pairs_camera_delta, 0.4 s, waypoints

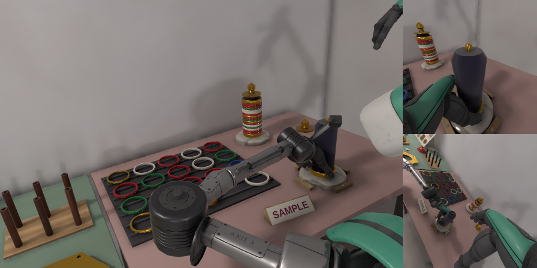R 457 -200 692, 10 91 41, -81 -17 56, 96, tips 15 -12 123, 21 106 124, 4 106 125, -13 107 122, -28 104 102. L 341 92 867, 65 65 40, 7 47 -88, 66, tips 18 -13 126, 24 -97 125, 3 -91 126, -10 -41 66, -21 -39 59. Base. Camera 507, -9 -91 -41

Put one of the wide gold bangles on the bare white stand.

R: position x=+0 y=+0 z=+0 | L: position x=-10 y=-37 z=-17 rotation rx=+0.0 ry=+0.0 rz=+0.0 grip=+6 thumb thumb_x=+0 thumb_y=+4 thumb_z=+0 index index_x=+0 index_y=-4 index_z=+0 middle middle_x=+0 middle_y=-3 middle_z=+0 ring ring_x=+0 ring_y=+0 ring_z=+0 little little_x=+0 little_y=+0 little_z=+0
